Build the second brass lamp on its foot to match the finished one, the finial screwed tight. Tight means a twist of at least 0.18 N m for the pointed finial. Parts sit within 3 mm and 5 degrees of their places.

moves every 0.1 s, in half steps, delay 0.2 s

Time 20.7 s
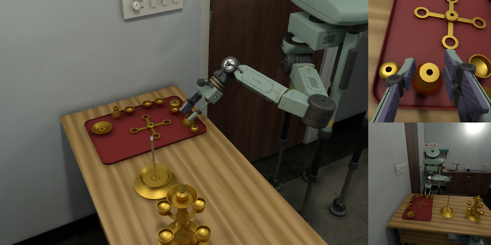C537 R501714548431567472453488588036e611685508

hold
hold
hold
hold
hold
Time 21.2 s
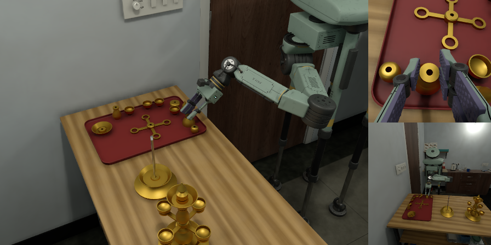C537 R501714548431567472453488588026e611685508

R500484500
R501466498
R498438495e499458502
R497418488500498500500
R492404472499496502500
R487406454499494502500
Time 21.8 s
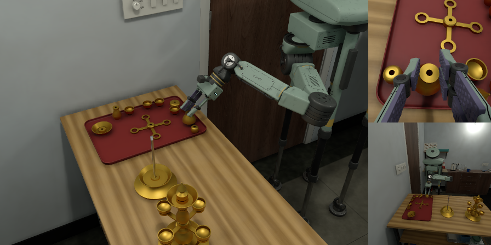C537 R501708548432568472453489588026e611682508

R481414438501492503500
R477420429500492500500
R475420428500492500500
R476418431499492502500
R474418430499492502500
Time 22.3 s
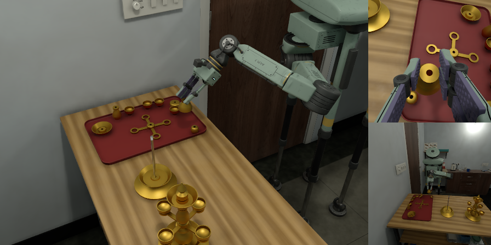C537 R497686535433568469449488585026e611671509

R474426425499492502500
R470434419499492502500
R470446415499494502500
R467454407497494501500
R467466402
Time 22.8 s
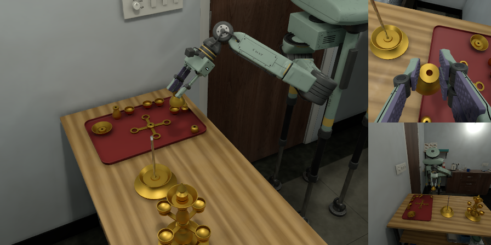C537 R489667516436568465443488581026e607663511

R466476399
R467482398499498502500
R467486398499496502500
R465492401
R468498405
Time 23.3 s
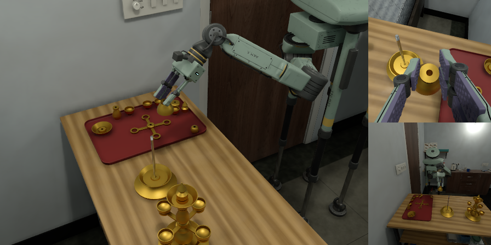C537 R480659491437568463441488580026e599660513

R471502413
R479506437
R487508463
R494506484497498501500
hold
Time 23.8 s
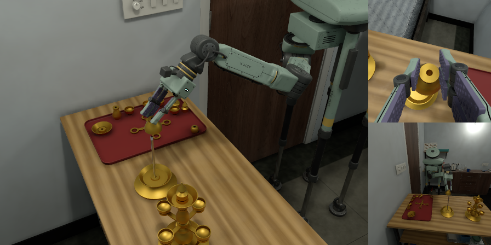C537 R472659468437568462440488579026e587660516

hold
R501498503
hold
R500502500
R500506500498500499500
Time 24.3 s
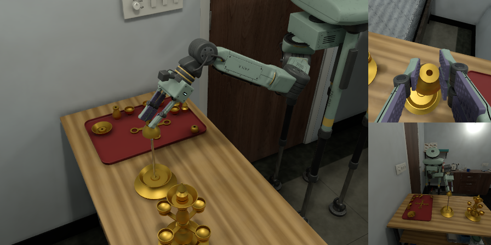C537 R472660466437567461439489579026e586660516

R499508502
R501508503
R502508501
R502510501
R500512500
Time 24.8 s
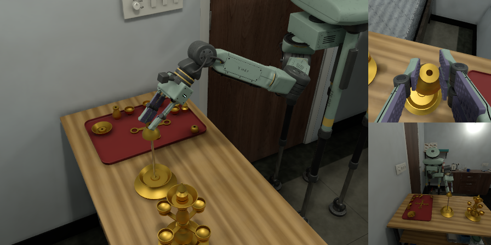C537 R471662466438567461439490579026e586661516

R500512500
R502510501
R502508501
R502506501
R500504500
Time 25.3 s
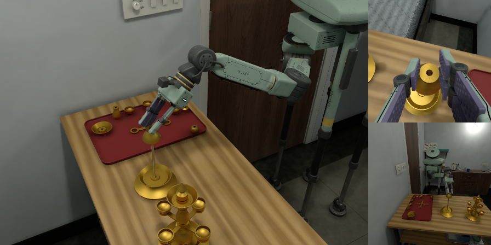C537 R471665466438567461439489579026e587663515

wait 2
R502498501
hold
R502500501
R502512501
R502532501
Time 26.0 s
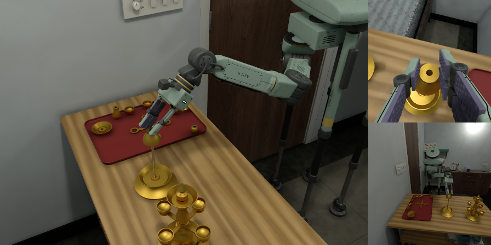C537 R471667466438567461439489579026e588664514

R500558500
R500578500
R500588500
R502594501
R501592503
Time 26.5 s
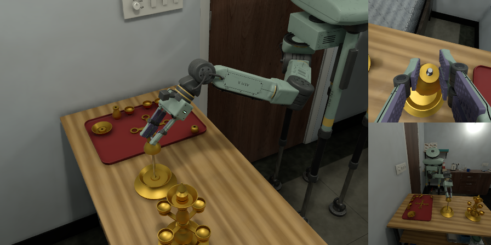C537 R471678466437567460439489579026e591670512

R501590503
R501568503
R502550501
R502528501
R500520500500500500518
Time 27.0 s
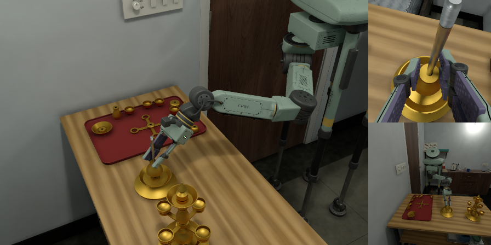C537 R471701466437567460439490579026e595683510

R500508500
hold
hold
hold
hold
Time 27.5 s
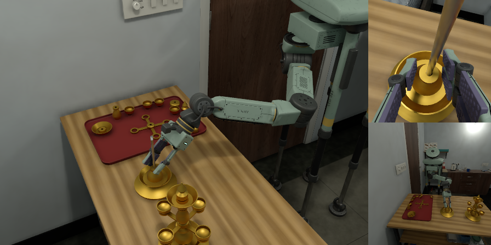C537 R471706466437567460439489579040e596685510

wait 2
R511488505
R520474514
R525470530
R527476546500500500516
R532484571
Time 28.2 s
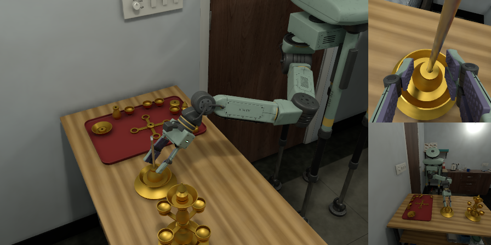C537 R473704467437567460439490579044e598684509

R538486592
R542488607
R542488611
R540488610503502499500
R540484610
